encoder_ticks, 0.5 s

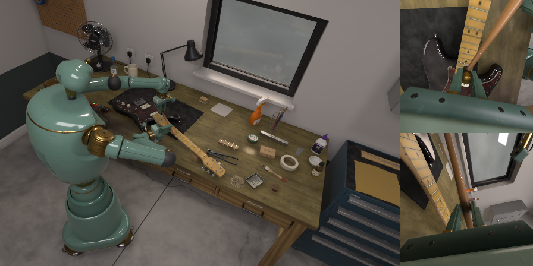R joints 73 41 -110 123 9 -121 59, 511 -177 132, 99 -11 0, 0 1 100, 21. L joints 88 -6 -71 48 114 -123 4, 564 -27 141, 0 0 -100, -100 -1 0, 18. Torso joints 363. Base. Camera -246 -1054 1225, 55 46 -69, 72 -68 12
2881,2509,791,3451,2145,675,2717,21,3053,1977,1238,2592,3340,653,2096,18,363,0,0,2048

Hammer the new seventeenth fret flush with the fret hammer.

2882,2508,790,3449,2141,677,2719,0,3052,1976,1237,2593,3340,653,2097,42,363,0,0,2048
